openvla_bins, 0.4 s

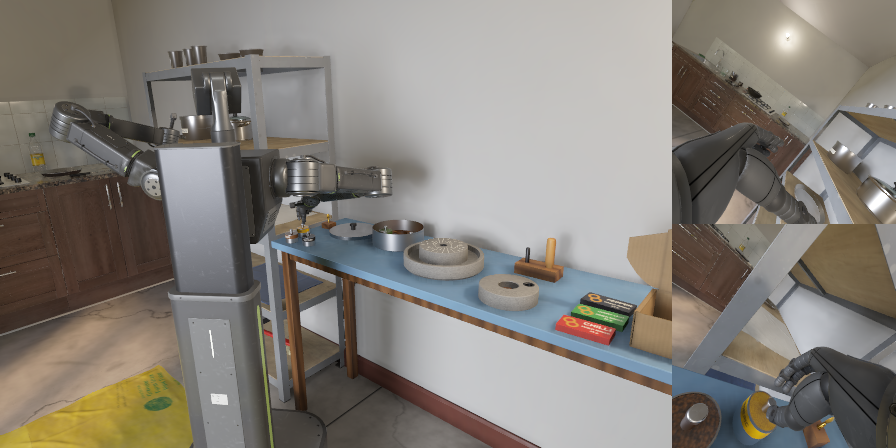R -136 -17 1818, -5 83 55, -32 -54 78, 23, tips 12 21 105, 20 57 106, 6 58 105, -8 34 56, -18 33 50. L -617 -327 1698, 21 -14 97, 98 7 -20, 81, tips 13 10 103, 18 -89 104, 3 -89 105, -11 -90 102, -24 -88 86. Base. Camera 556, -5 -96 -28

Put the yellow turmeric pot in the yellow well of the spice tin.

129 138 131 128 128 128 25 128 134 128 128 120 128 128 122 128 128 128 128 128 128 128 128 128 128 128 128 128 255 128 128 128 128 128 128 128 128 128 128 128 128 128 128 128 128 128 128
